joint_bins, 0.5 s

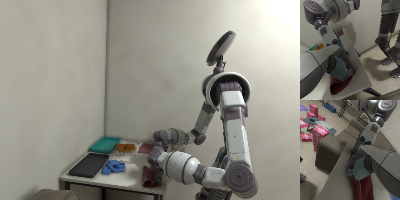R joints 20 21 -45 114 46 -75 -39, 381 90 19, 0 2 -100, 1 100 2, 0, tips 22 54 150, 30 67 153, 6 67 153. L joints 1 47 -18 118 74 -67 -62, 370 216 19, 0 -4 -100, -6 100 -4, 0, tips 22 -54 151, 30 -66 153, 6 -67 153. Torso joints 554. Base. Camera 266 1400 704, 16 -98 -14, -98 -17 6

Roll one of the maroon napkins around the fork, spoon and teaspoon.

131 128 129 133 129 122 132 0 128 128 128 128 128 128 128 128 128 129 129 132 134 129 123 133 0 128 128 128 128 128 128 128 129 128 128 128 128 128
